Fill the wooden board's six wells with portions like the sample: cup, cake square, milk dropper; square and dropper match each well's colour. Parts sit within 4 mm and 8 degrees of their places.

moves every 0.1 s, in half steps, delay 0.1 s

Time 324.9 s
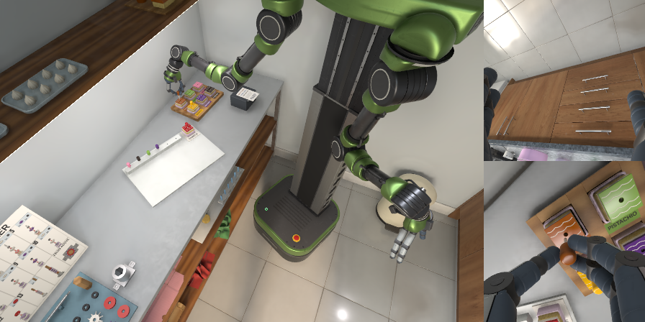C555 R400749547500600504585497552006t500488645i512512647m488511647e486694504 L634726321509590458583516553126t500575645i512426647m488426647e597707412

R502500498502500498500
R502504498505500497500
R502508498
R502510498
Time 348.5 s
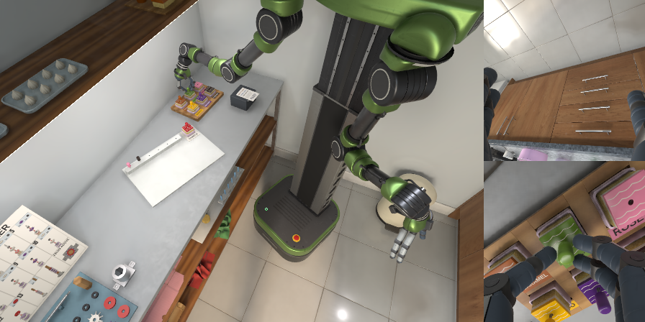C555 R411758566507600506585491552018t500483646i512518647m488517647e485689514 L634726321509590458583516553126t500575645i512426647m488426647e597707412

hold
Ri500499500
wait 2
R502474498
R502448498t500499500i500501500
R498414487
R491394472
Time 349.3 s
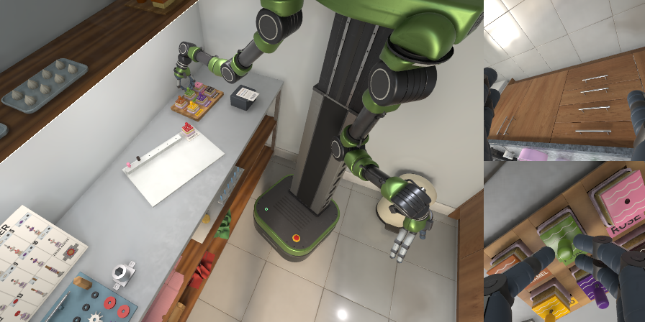C555 R411755566507600506585491552019t500481646i512518647m488518647e485690514 L634726321509590458583516553126t500575645i512426647m488426647e597707412

R480390445
R470398421
R463420397498500502500
R457438384
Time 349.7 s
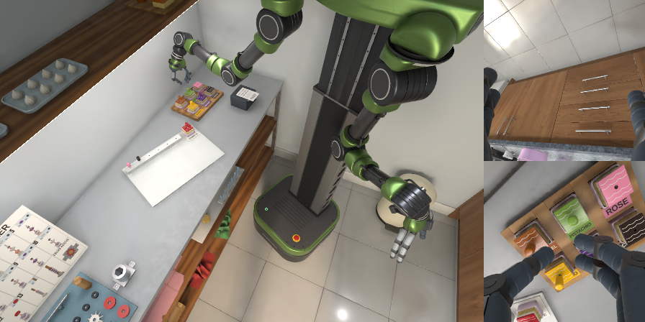C555 R408737558507600506585491552020t500481646i512518647m488518647e485691510 L634726321509590458583516553126t500575645i512426647m488426647e597707412

R455456375497500504500
R451468371
R452480369497500504500
R450486366
